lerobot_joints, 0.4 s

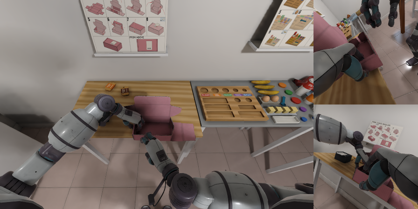R joints 27 45 -83 139 133 60 -93, 347 53 114, 46 41 -79, 78 23 58, 48, tips 21 17 154, 30 85 155, 6 85 155. L joints 27 40 -32 110 73 -75 -53, 493 129 28, -1 -3 -100, -1 100 -3, 3, tips 20 -46 151, 30 -69 154, 5 -70 152. Torso joints 547. Base. Head 0 52. Camera 132 0 719, 62 0 -79, 0 -100 0
{"right_j1.pos": 27.2, "right_j2.pos": 45.0, "right_j3.pos": -82.5, "right_j4.pos": 138.8, "right_j5.pos": 132.5, "right_j6.pos": 60.4, "right_j7.pos": -92.9, "right_grip.pos": 40, "right_thumb_x.pos": 21.0, "right_thumb_y.pos": 17.2, "right_thumb_z.pos": 153.8, "right_index_x.pos": 29.8, "right_index_y.pos": 85.5, "right_index_z.pos": 154.9, "right_middle_x.pos": 5.9, "right_middle_y.pos": 84.9, "right_middle_z.pos": 154.5, "left_j1.pos": 27.2, "left_j2.pos": 39.6, "left_j3.pos": -31.9, "left_j4.pos": 110.2, "left_j5.pos": 73.1, "left_j6.pos": -75.5, "left_j7.pos": -53.2, "left_grip.pos": 3, "left_thumb_x.pos": 19.9, "left_thumb_y.pos": -45.8, "left_thumb_z.pos": 151.5, "left_index_x.pos": 29.7, "left_index_y.pos": -69.1, "left_index_z.pos": 153.9, "left_middle_x.pos": 5.4, "left_middle_y.pos": -70.2, "left_middle_z.pos": 152.2, "t1.pos": 546.9, "forward.pos": 0.0, "left.pos": 0.0, "turn_left.pos": 0.0, "pan.pos": 0.0, "tilt.pos": 52.0}

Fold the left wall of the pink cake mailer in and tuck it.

{"right_j1.pos": 29.6, "right_j2.pos": 34.0, "right_j3.pos": -82.8, "right_j4.pos": 131.3, "right_j5.pos": 131.4, "right_j6.pos": 64.4, "right_j7.pos": -106.2, "right_grip.pos": 28, "right_thumb_x.pos": 21.1, "right_thumb_y.pos": 29.8, "right_thumb_z.pos": 153.8, "right_index_x.pos": 29.8, "right_index_y.pos": 83.0, "right_index_z.pos": 154.9, "right_middle_x.pos": 5.9, "right_middle_y.pos": 82.9, "right_middle_z.pos": 154.5, "left_j1.pos": 27.0, "left_j2.pos": 39.6, "left_j3.pos": -31.9, "left_j4.pos": 110.0, "left_j5.pos": 73.1, "left_j6.pos": -75.2, "left_j7.pos": -53.5, "left_grip.pos": 0, "left_thumb_x.pos": 21.9, "left_thumb_y.pos": -63.9, "left_thumb_z.pos": 145.5, "left_index_x.pos": 29.3, "left_index_y.pos": -57.5, "left_index_z.pos": 149.6, "left_middle_x.pos": 6.4, "left_middle_y.pos": -57.2, "left_middle_z.pos": 145.2, "t1.pos": 546.8, "forward.pos": -0.1, "left.pos": -0.1, "turn_left.pos": 0.0, "pan.pos": -0.1, "tilt.pos": 52.0}
